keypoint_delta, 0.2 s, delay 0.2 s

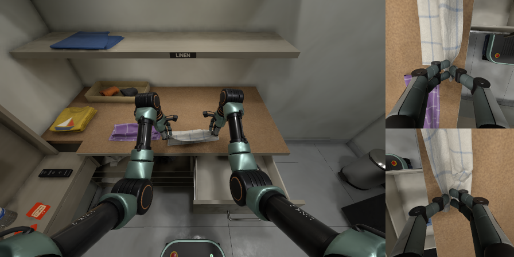R 104 563 488, -19 97 13, 3 -13 99, 0, tips 0 -9 146, 12 7 147, -12 7 148. L -124 564 463, 18 98 13, 3 12 -99, 0, tips 0 8 145, 12 -7 148, -12 -6 145. Base. Head 0 48. Camera 1465, 0 74 67, 100 0 0

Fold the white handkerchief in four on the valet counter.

R516483475467490517469488516t500527484i500479489m500477488 L483482483534490516532487516t500474485i500523488m500517491 B500500500
